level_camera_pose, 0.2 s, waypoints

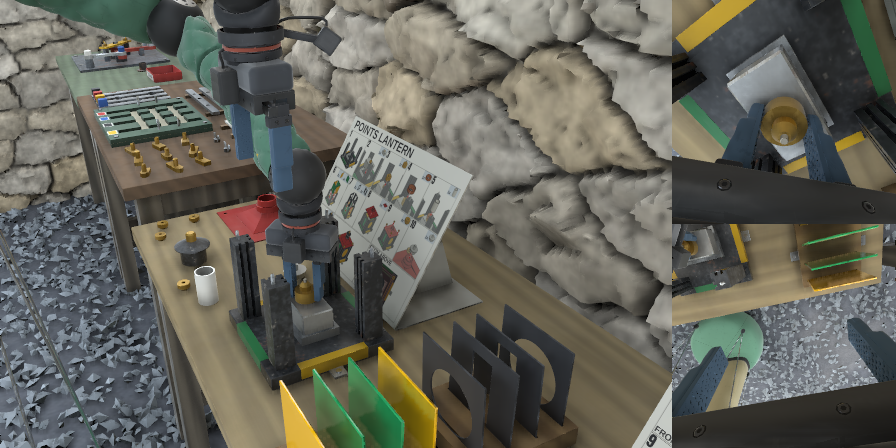R -94 251 692, 0 100 0, 46 0 -89, 110. L -72 568 925, 0 100 0, 95 0 -32, 37. Camera 660, -2 43 90, 100 4 0
R476563423500600500546500411110 L482642481500600500595500468037

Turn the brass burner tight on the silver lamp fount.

L482642481500600500572500430000
